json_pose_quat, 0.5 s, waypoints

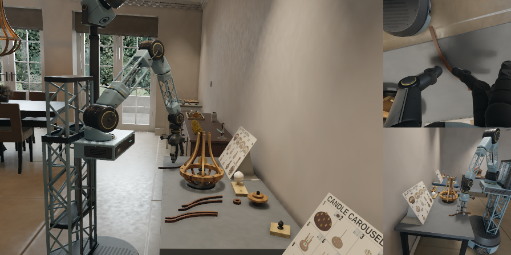R 386 449 68, 1 1 -100, 9 100 1, 21, tips 0 -24 176, 30 122 159, 0 21 178, -30 121 160. Base. Camera 655 -1475 674, -8 98 -20, 99 10 5
{"arm": {"position": [0.386, 0.449, 0.068], "rotation": [0.003, 0.045, 0.999, 0.003], "gripper": 0.021, "thumb": [0.000, -0.024, 0.176], "index": [0.030, 0.122, 0.159], "middle": [0.000, 0.021, 0.178], "ring": [-0.030, 0.121, 0.160]}, "base": [0.000, 0.000, 0.000]}

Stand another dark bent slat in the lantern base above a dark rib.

{"arm": {"position": [0.362, 0.441, 0.083], "rotation": [0.002, 0.402, 0.916, 0.003], "thumb": [0.000, -0.023, 0.176], "index": [0.030, 0.124, 0.158], "ring": [-0.030, 0.125, 0.157]}, "base": [0.000, 0.000, -0.001]}
